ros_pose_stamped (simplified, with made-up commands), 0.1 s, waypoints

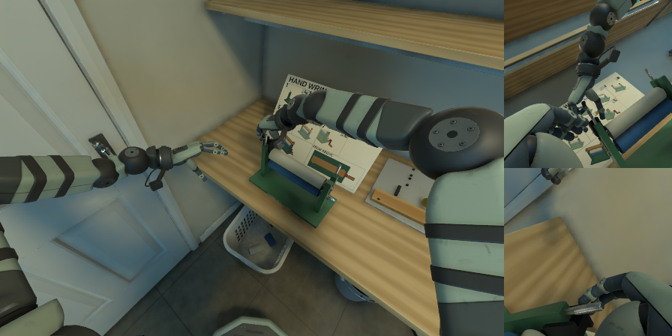R 649 -1 173, 19 -8 -98, 60 80 6, 40, tips 13 12 105, 20 65 105, 6 66 105, -9 35 52. L 522 154 175, 11 -66 -74, -56 57 -60, 81, tips 13 10 103, 18 -89 104, 3 -89 105, -11 -90 102. Base. Camera 134 9 605, 67 6 -74, 9 -100 0
right_pose: {position: {x: 0.6494, y: -0.0006, z: 0.1728}, orientation: {x: 0.319, y: 0.942, z: -0.005, w: 0.103}}
right_gripper: {position: 0.0403}
right_thumb: {thumb_x: 0.0130, thumb_y: 0.0125, thumb_z: 0.1045}
right_index: {index_x: 0.0204, index_y: 0.0652, index_z: 0.1053}
right_middle: {middle_x: 0.0057, middle_y: 0.0656, middle_z: 0.1053}
right_ring: {ring_x: -0.0088, ring_y: 0.0354, ring_z: 0.0520}
left_pose: {position: {x: 0.5217, y: 0.1539, z: 0.1752}, orientation: {x: 0.293, y: -0.885, z: 0.358, w: 0.054}}
left_gripper: {position: 0.0806}
left_thumb: {thumb_x: 0.0126, thumb_y: 0.0103, thumb_z: 0.1033}
left_index: {index_x: 0.0178, index_y: -0.0890, index_z: 0.1043}
left_middle: {middle_x: 0.0033, middle_y: -0.0895, middle_z: 0.1053}
left_ring: {ring_x: -0.0106, ring_y: -0.0901, ring_z: 0.1021}
base: {forward: 0.0000, left: 0.0000, turn_left: 0.000}

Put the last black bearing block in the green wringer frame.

right_pose: {position: {x: 0.6480, y: 0.0002, z: 0.1870}, orientation: {x: 0.319, y: 0.942, z: -0.005, w: 0.103}}
right_gripper: {position: 0.0412}
right_thumb: {thumb_x: 0.0132, thumb_y: 0.0122, thumb_z: 0.1039}
right_index: {index_x: 0.0204, index_y: 0.0653, index_z: 0.1052}
right_middle: {middle_x: 0.0056, middle_y: 0.0655, middle_z: 0.1047}
right_ring: {ring_x: -0.0087, ring_y: 0.0336, ring_z: 0.0555}
left_pose: {position: {x: 0.5220, y: 0.1534, z: 0.1751}, orientation: {x: 0.293, y: -0.885, z: 0.358, w: 0.054}}
